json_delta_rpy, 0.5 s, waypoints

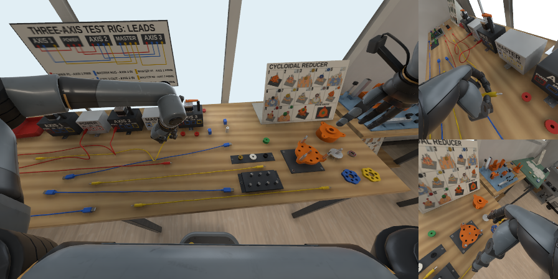R 419 -402 285, -1 25 -97, 41 -88 -23, 96, tips 17 -13 122, 29 106 123, 6 107 125, -18 107 121. L 517 179 79, 18 -19 -96, -9 -98 18, 0, tips 16 -36 107, 25 -55 109, 6 -45 63, -14 -43 56. Base. Camera 126 0 559, 62 0 -78, 1 -100 0

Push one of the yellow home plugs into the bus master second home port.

{"right": {"position": {"x": 0.4, "y": 0.7, "z": 0.0}, "rotation": {"roll": -0.2, "pitch": 0.0, "yaw": 0.1}}, "left": {"position": {"x": -1.4, "y": 51.9, "z": -17.9}, "rotation": {"roll": -0.7, "pitch": 3.3, "yaw": 27.9}, "thumb": {"thumb_x": 2.8, "thumb_y": -9.9, "thumb_z": -4.8}, "index": {"index_x": -1.0, "index_y": 9.4, "index_z": -6.0}, "middle": {"middle_x": 0.0, "middle_y": 0.0, "middle_z": 0.4}, "ring": {"ring_x": 0.2, "ring_y": 0.7, "ring_z": 0.7}}}
